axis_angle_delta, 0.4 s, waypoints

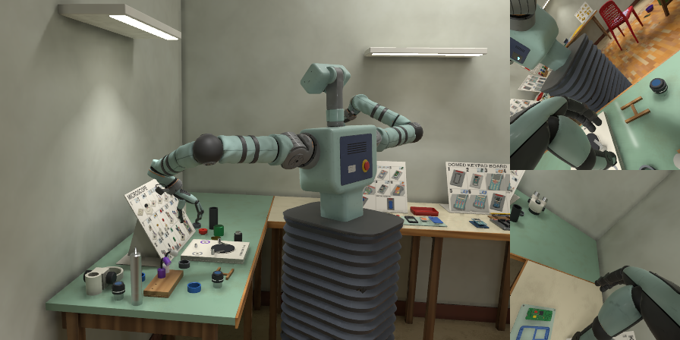R 303 -477 425, 0 0 -100, 100 6 0, 81, tips 13 -10 103, 18 89 104, 3 90 105. L 328 442 187, 2 -2 -100, 64 77 -1, 39, tips 12 -14 105, 20 -65 105, 5 -65 105. Base. Camera -829 1377 631, 66 -73 -17, -74 -67 2

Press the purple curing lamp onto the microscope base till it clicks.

right position: 0.0 -0.1 0.0; rotation: -0.37 0.93 -0.07 0.2; thumb: 0.0 0.0 0.0; index: 0.0 0.0 0.0; middle: 0.0 0.0 0.0
left position: -0.7 8.0 -0.3; rotation: -0.36 -0.43 -0.83 2.0; gripper: 3.9; thumb: 0.0 0.0 0.0; index: 0.0 -0.1 0.0; middle: 0.0 0.0 0.0
base: 0.0 0.0 0.0
